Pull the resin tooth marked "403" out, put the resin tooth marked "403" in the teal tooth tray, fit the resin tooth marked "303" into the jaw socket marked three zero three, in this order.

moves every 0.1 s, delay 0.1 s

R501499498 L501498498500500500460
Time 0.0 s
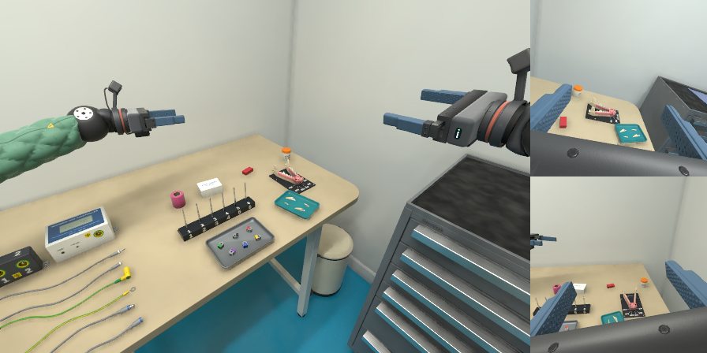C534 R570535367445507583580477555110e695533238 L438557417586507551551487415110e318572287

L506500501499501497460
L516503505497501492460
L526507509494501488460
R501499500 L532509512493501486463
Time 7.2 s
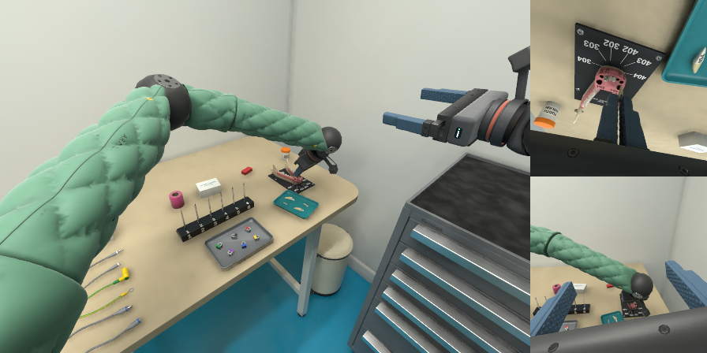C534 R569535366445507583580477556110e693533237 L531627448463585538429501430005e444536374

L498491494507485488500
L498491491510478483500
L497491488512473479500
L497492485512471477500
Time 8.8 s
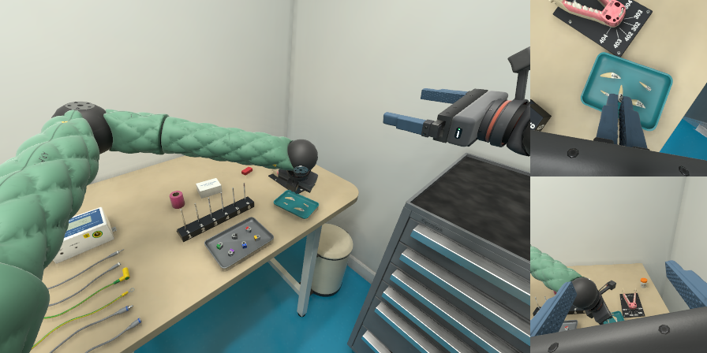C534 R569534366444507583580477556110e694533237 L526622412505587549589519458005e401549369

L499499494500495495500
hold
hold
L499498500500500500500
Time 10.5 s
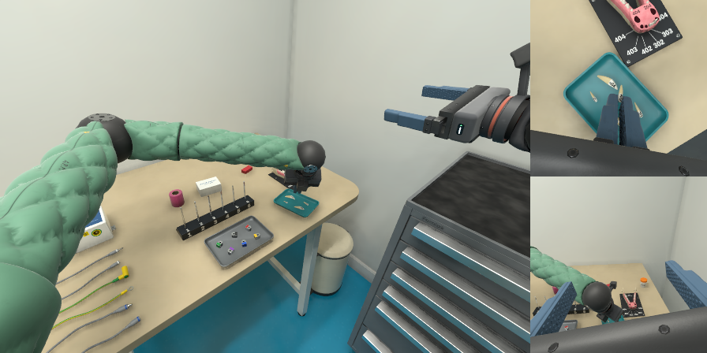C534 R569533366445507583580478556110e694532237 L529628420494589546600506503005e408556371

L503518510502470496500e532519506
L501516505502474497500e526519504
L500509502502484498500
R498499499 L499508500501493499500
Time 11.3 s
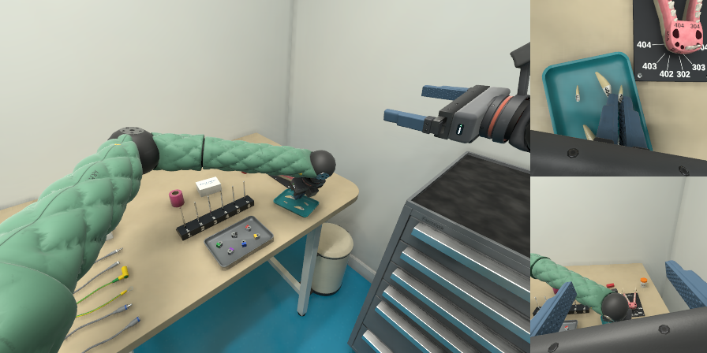C534 R569533366445507583580477556110e694532237 L530638425479588542589500545005e420565374

L500498499
hold
hold
hold
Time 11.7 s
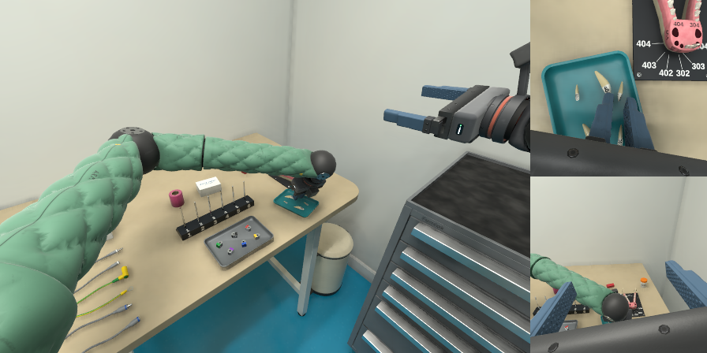C534 R569533366444507583580478556110e693532237 L530638425479588542589500545015e420565374

L500493498501499501500
L502487495502498502511
L508486489505496503500
L513489484508494504500
L515495481509493505500
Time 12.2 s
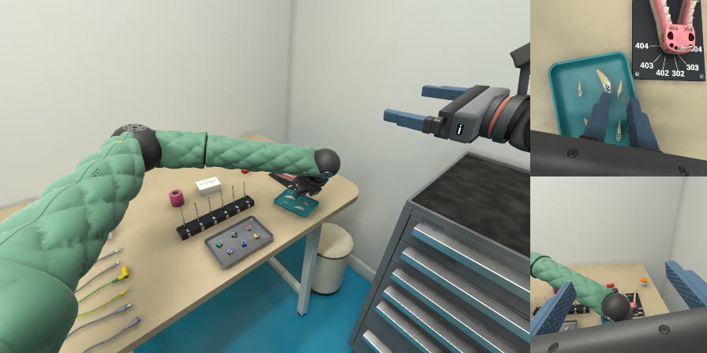C534 R569533366445507583580477556110e694532237 L532635423475586544588501548026e423563374

L513499483509492506500
L508503489508493505500
L503503495507495503500
hold
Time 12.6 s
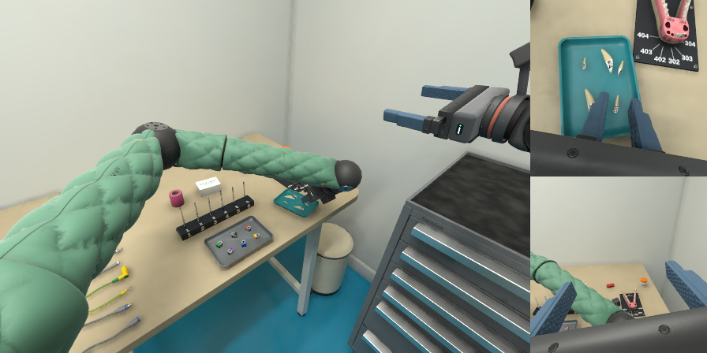C534 R569533366444507583580478556110e693532237 L537634416464578551582501557026e434562376

L499499498501499501500
hold
hold
hold
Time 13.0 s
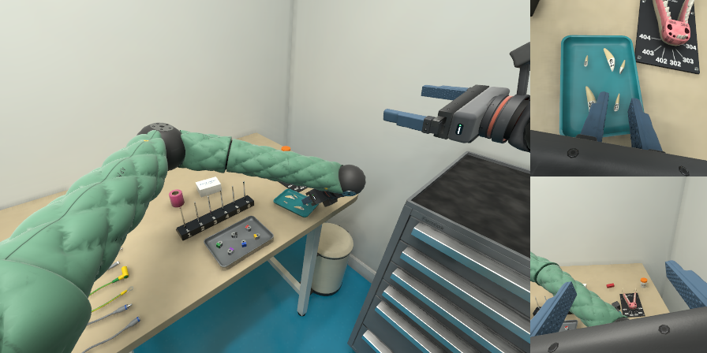C534 R569533366445507583580477555110e693532237 L538635416461575553581500559026e437563376

L499499500
hold
L498500500
hold
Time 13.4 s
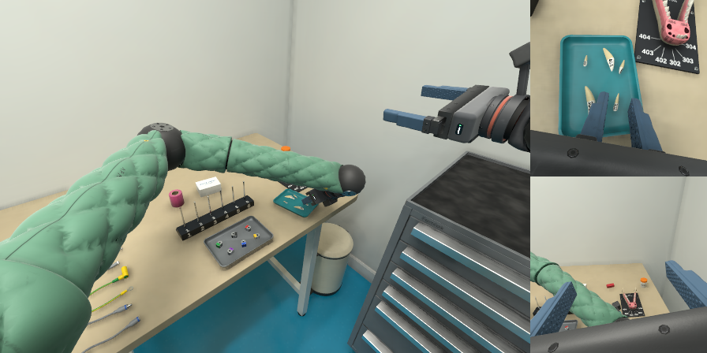C534 R569533366444507583580478556110e693532237 L538635416461575553581500559026e437563376

hold
hold
L499499499500501500488
L498501500500502500500
L497503501
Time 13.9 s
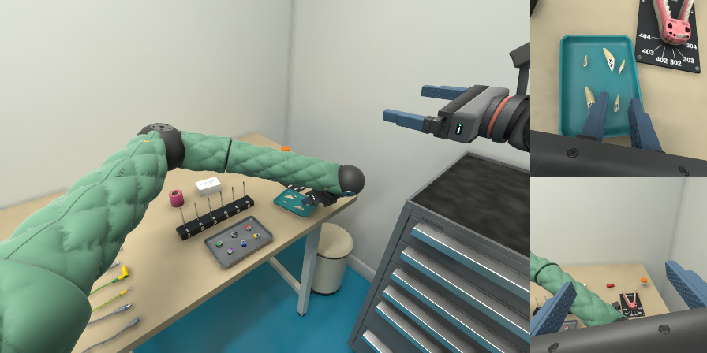C534 R569533366444507583580478556110e693532237 L537636416461575553581500558026e436563376

L497504501
L498504501
L499504500
L499503499
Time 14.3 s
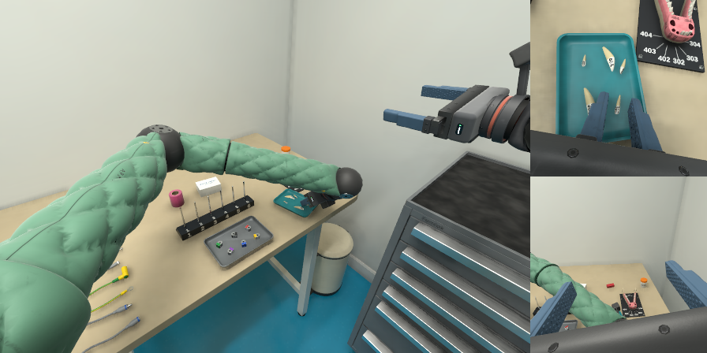C534 R569533366445507583580477556110e693532237 L537638417462575554582500558016e436564376

L499502499
hold
L499498499
hold
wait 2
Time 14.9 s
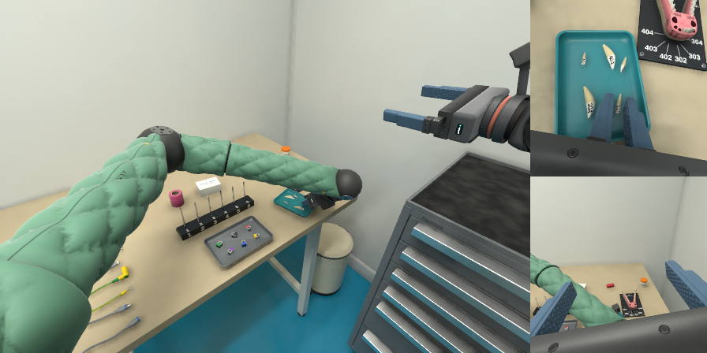C534 R569533366445507583580478556110e693532237 L537639417462575554582500558014e436565376

hold
hold
L499499500500500500493
hold
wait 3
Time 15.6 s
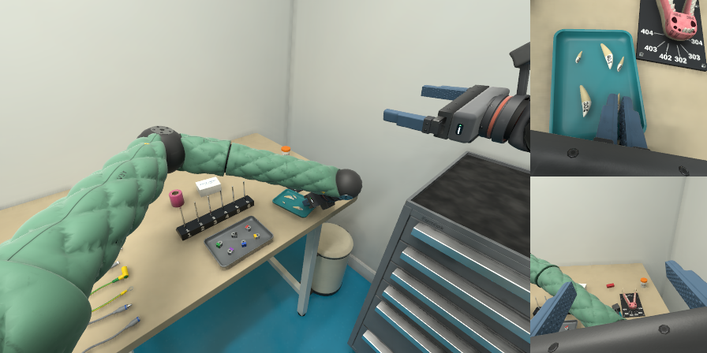C534 R569533366445507583580477556110e693532237 L537639417462575554582501558005e436565376

hold
hold
hold
L499498498
hold
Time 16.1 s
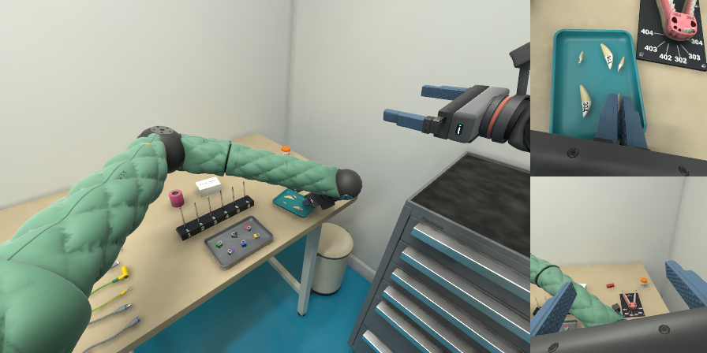C534 R569533366445507583580478556110e693532237 L537639417462575554582501558005e436565376

hold
hold
L499496500
L499493500500501500500
L499489500499503502500
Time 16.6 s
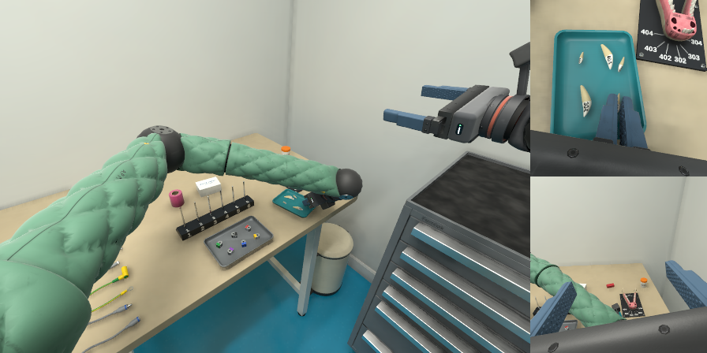C534 R569533366445507583580478556110e693532237 L537638417462575554582501558005e436565376

L499486501497506504500
L500483504494511509500
L500481507492516513500
L500481510489521517500
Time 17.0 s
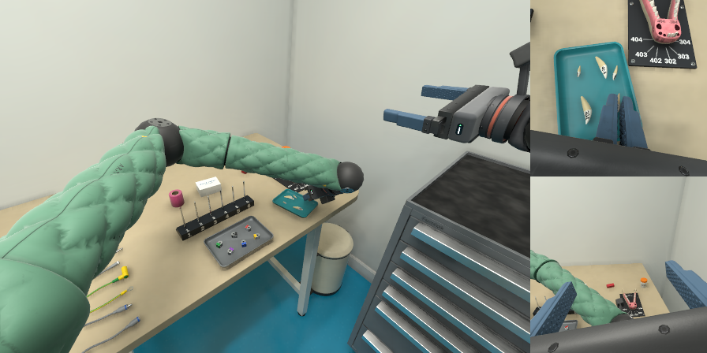C534 R569533366445507583580477556110e693532237 L537633418461575554588512547005e436560376

L499484513486525520500
L499485515485528522500
L499487516485528523500
L500488517484528522500
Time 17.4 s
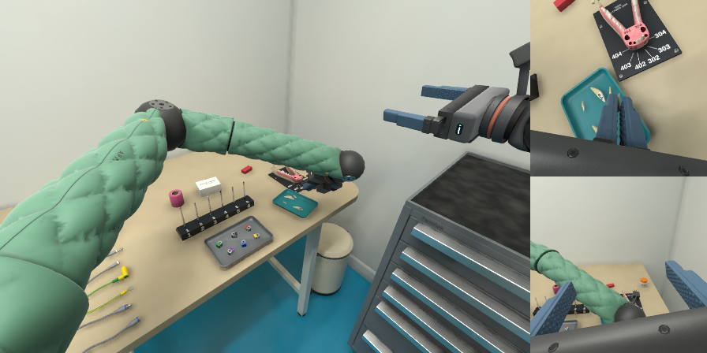C534 R569533366445507583580478556110e693532237 L537626424459574553589545506005e439549376

L501490518484528522500
L500491519484528523500
L500493519483528523500
L499494520483528523500
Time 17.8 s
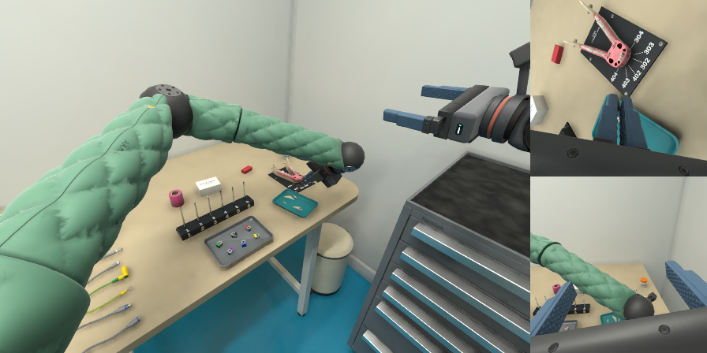C534 R569533366445507583580478556110e693532237 L537623433456573553562567460005e444541375

L500496521483529522500
L500498519482528523500
L500499518482528523500
L500501516482528522500
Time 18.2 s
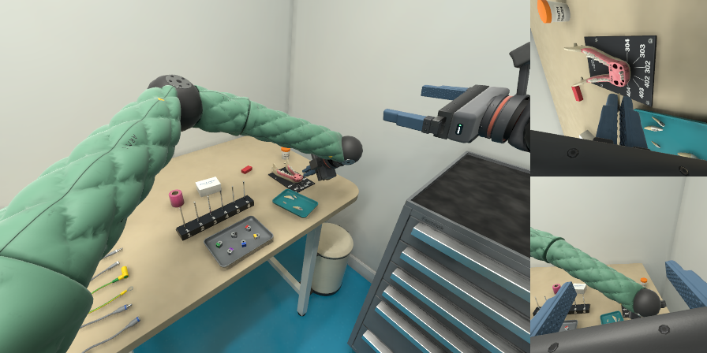C534 R569533366445507583580477556110e693532237 L538622441453571552515565425005e450536374

L499502515482528522500
L499503513481527523500
L500504510481527522500
L500504507482526521500
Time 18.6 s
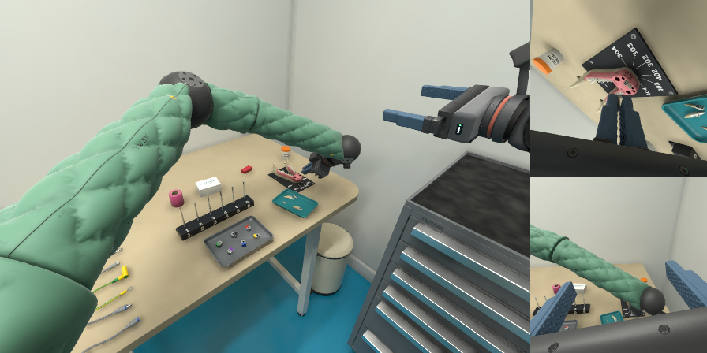C534 R569533366445507583580477556110e693532237 L538624448451570551464537415005e456534373

L499503505484523519500
L499503503487519516500
L499503502489515513500
L499503500493510508500
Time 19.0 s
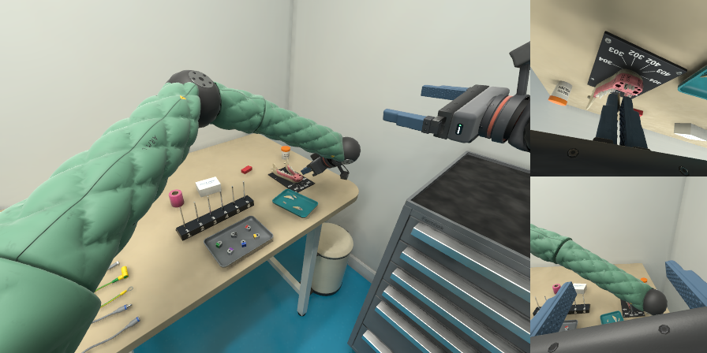C534 R569533366445507583580478556110e693532237 L538626450449569552432505426005e461534372

L499503500496505504500
hold
L499500499
hold
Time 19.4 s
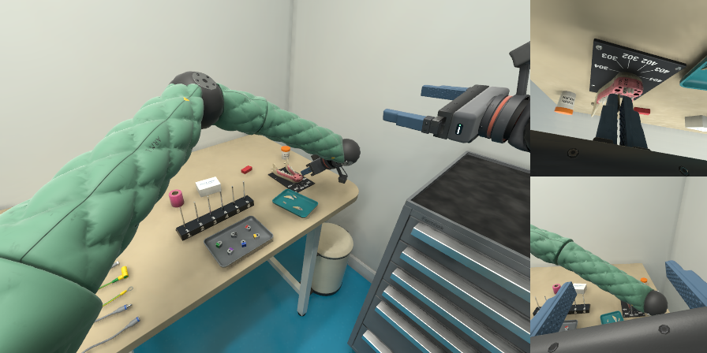C534 R569533366445507583580478556110e693532237 L538628450449569551428497431005e462534372

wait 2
L499499499500501500500
L499501499499501501500
L499502499499500501500
L499502499
L499502500
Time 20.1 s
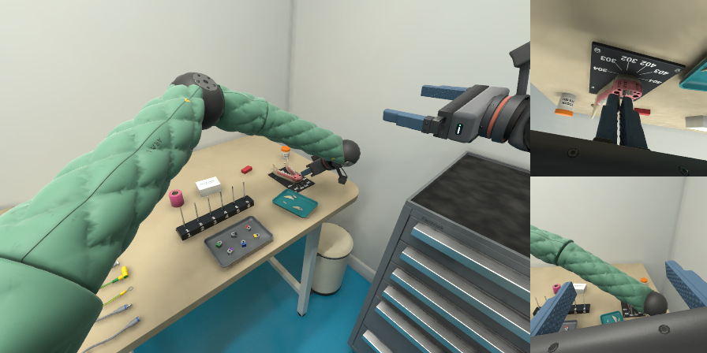C534 R569533366445507583580477556110e693532237 L538629450448569551427496432005e463535372

L498502500
L498503499
L498503499
hold
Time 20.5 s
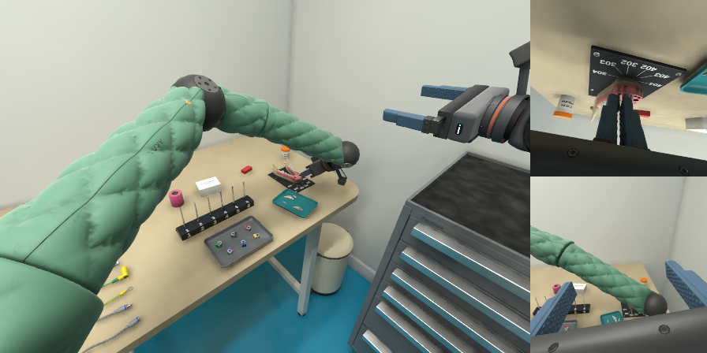C534 R569533366445507583580478556110e693532237 L538630451448569551427496431005e463536372

L499500499500500500497
hold
hold
L499499499500500500507
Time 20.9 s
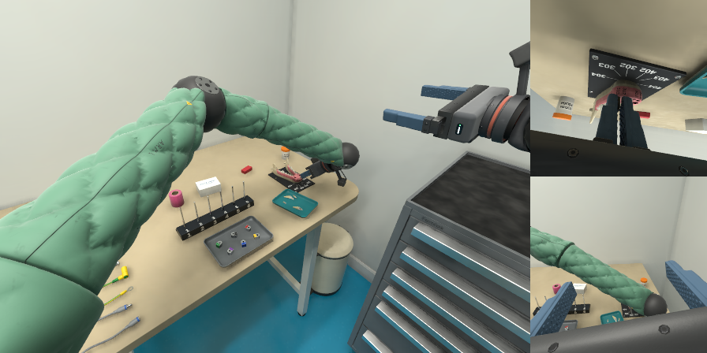C534 R569533366445507583580477556110e693532237 L538631451448569551427496431005e463536373

hold
hold
L499499499500500500510
hold
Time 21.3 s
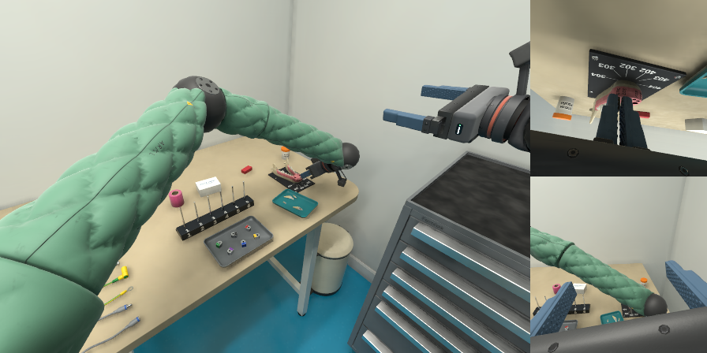C534 R569533366445507583580478556110e693532237 L538631451448568551427495431005e463536373

hold
hold
L499497499498499497500
L499495500495498493500
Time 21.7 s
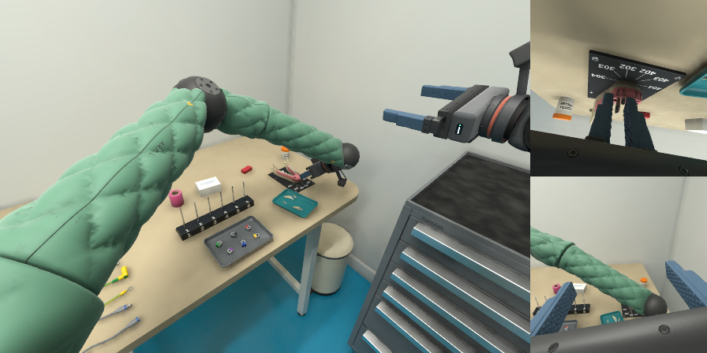C534 R569533366445507583580478556110e693532237 L538631451448568551427495431015e463536372

L498494500491497488500
L497493500488496484500
L497492501486494482500e480513504
L497492501485494482500e483515504
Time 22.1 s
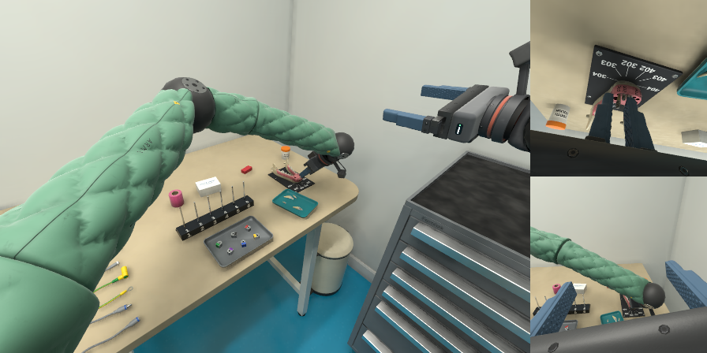C534 R569533366444507583580478556110e693532237 L538630451458581540430498429015e455537374

L498492500487494483500
L498494500489495486500
L499496500492497491500
L499498499496499496500
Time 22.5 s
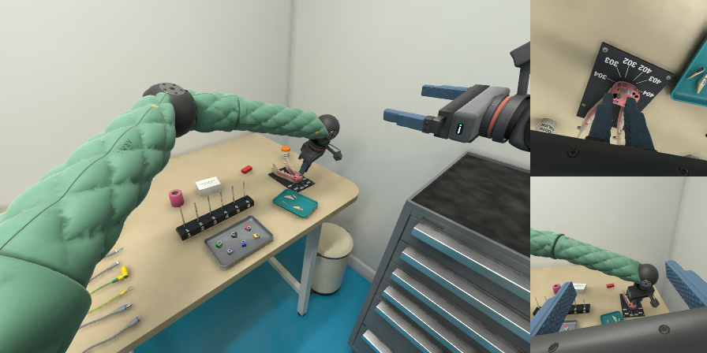C534 R569533366444507583580477556110e693532237 L537627451477595520436500423015e446541375

L499498499
hold
hold
L498498499500500500485
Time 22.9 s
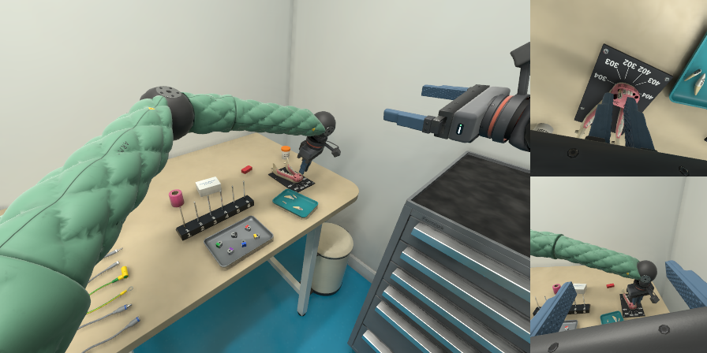C534 R569533366444507583580478556110e693532237 L537627451480597516437500422015e444542375

hold
hold
hold
hold
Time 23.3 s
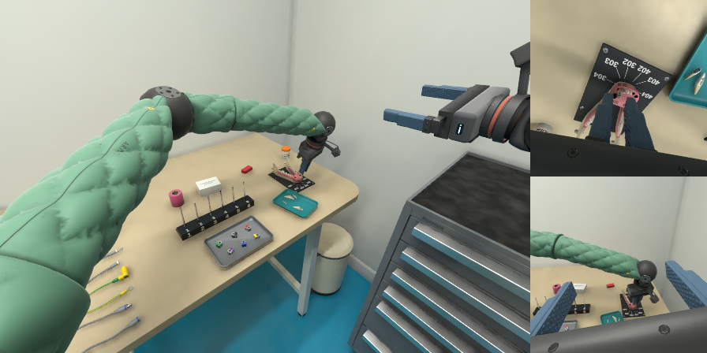C534 R569533366445507583580477556110e693532237 L537627451480597516437500422005e444542375

L499499499
L499501499
L499502499
L499502499
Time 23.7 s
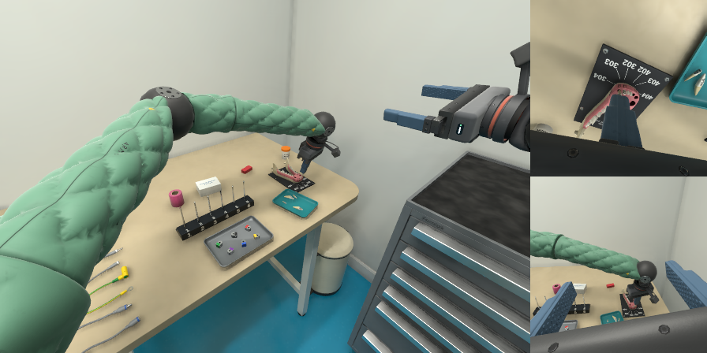C534 R569533366445507583580478556110e693532237 L537628451480597516437500422000e444542375

L499502499
L499503499
hold
L498501499
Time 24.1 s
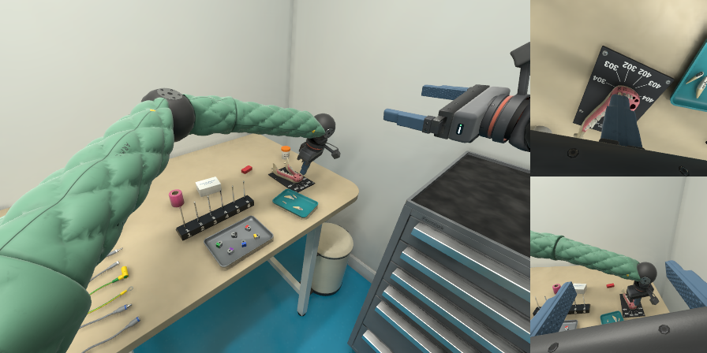C534 R569533366445507583580477556110e693532237 L537629451480597516437500422000e445543375

L498502499
L498502499
L499502499
L499502499
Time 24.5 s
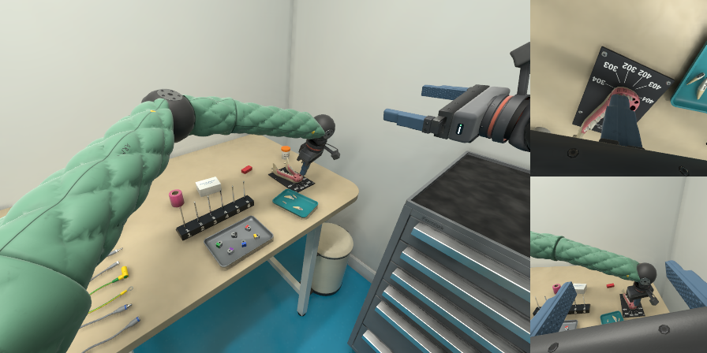C534 R569533366445507583580477556110e693532237 L537630451480597516437500423000e445544375

L499502499
L498501499
hold
hold
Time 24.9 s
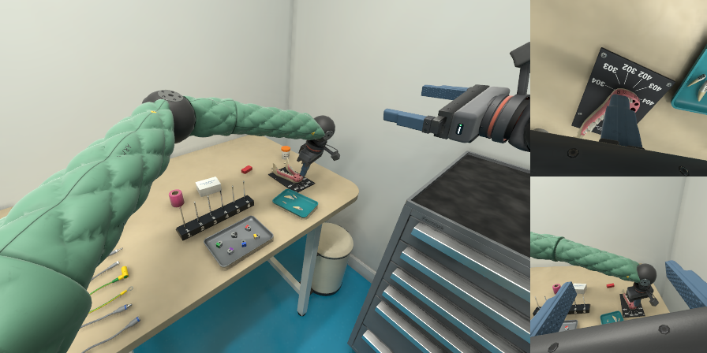C534 R569533366444507583580478556110e693532237 L537630451480597516437500423000e445544375

L499496499
L499491498502500499540
L499485496506500498500
L499481492511501497500
L500479488515502496500
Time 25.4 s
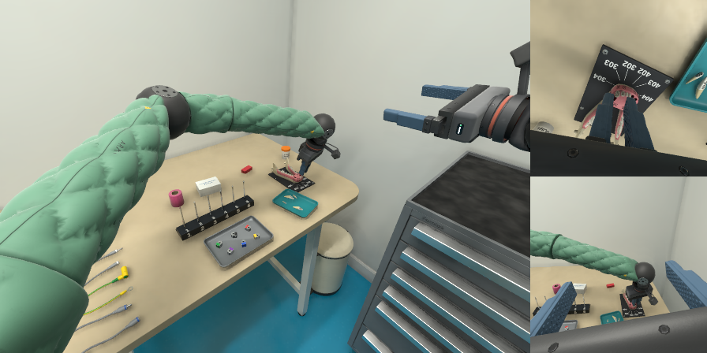C534 R569533366444507583580478556110e693532236 L537627450481596522437505423025e442542375

L501478485517502495500
L502480482517502495500
L501482481517502495500
L501487484514502496500
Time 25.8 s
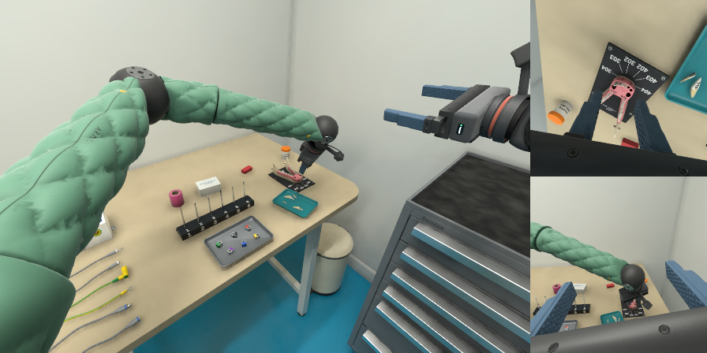C534 R569533366444507583580477556110e693532237 L538619444488588546436528429040e433532373

L500491489510502497500
L500495494506501498500
hold
hold
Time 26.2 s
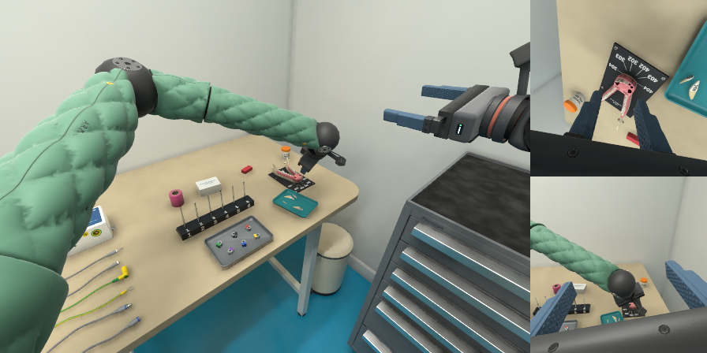C534 R569533366444507583580478556110e693532237 L539616440493582557435540435040e429528372

hold
hold
hold
hold
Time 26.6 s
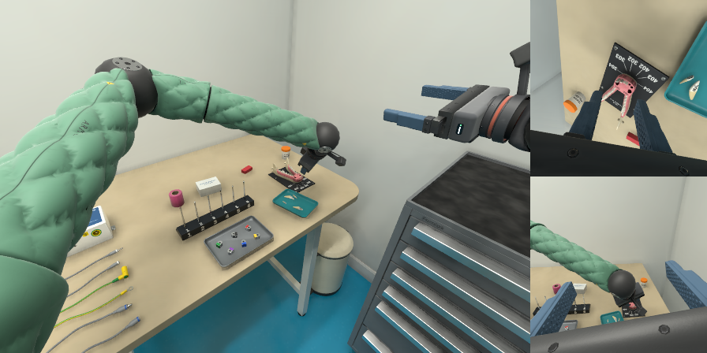C534 R569533366444507583580478556110e693532237 L539616440493582557435540435040e429528372

hold
hold
hold
hold
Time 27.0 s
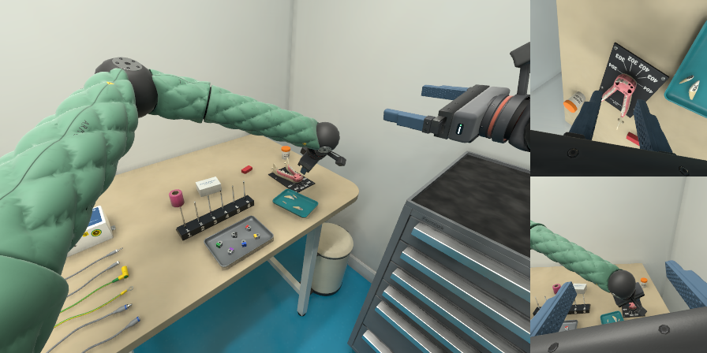C534 R569533366444507583580477556110e693532237 L539616440493582557435540435040e429528372

done
